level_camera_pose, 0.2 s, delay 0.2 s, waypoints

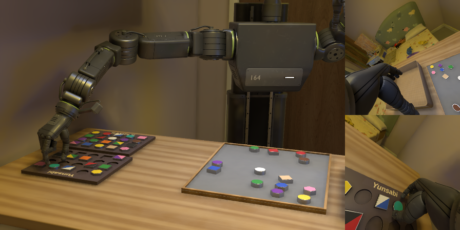R -300 380 1118, 0 100 0, -64 0 -77, 21, tips 13 17 104, 12 63 105, 6 37 58, -8 35 51, -18 34 45. L 423 42 1145, 0 100 0, -5 0 100, 81, tips 13 10 103, 18 -89 104, 3 -90 105, -11 -90 102, -24 -88 86. Base. Camera 415, 0 23 97, 100 -1 0
R425595529500600500436500423021t500500500i500500500m500500500r500500500l500500500 L606510536500600500495500600081t500500500i500500500m500500500r500500500l500500500 B500500500

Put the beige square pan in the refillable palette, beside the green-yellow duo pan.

R450590527500600501449500414023t499498500m500501503r500500503l501498502 L606511536500600500495500600081
